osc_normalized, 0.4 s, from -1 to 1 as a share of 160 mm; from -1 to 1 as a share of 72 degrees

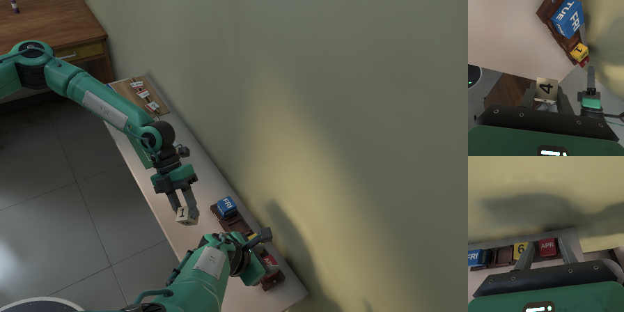R 663 -409 96, 70 -13 -70, -17 -99 1, 51. L 589 -196 103, -10 -70 -71, 40 -68 62, 39. Camera 297 -626 894, 48 47 -74, 75 -66 7

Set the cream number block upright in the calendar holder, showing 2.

[0.000, 0.000, 0.000, 0.000, 0.000, 0.000, 0.08, 0.091, -0.108, 0.041, -0.038, -0.289, -0.298, 0.47]
